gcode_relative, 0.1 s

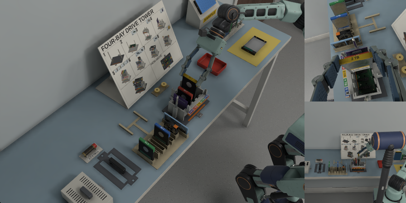R 487 309 183, -9 70 -71, 99 12 0, 69. Base. Camera -116 1136 1212, 45 -46 -76, -68 -73 4

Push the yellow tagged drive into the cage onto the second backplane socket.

G91 G1 X0.0 Y0.0 Z-2.7 A0.0 B0.0 C0.0 S59.4
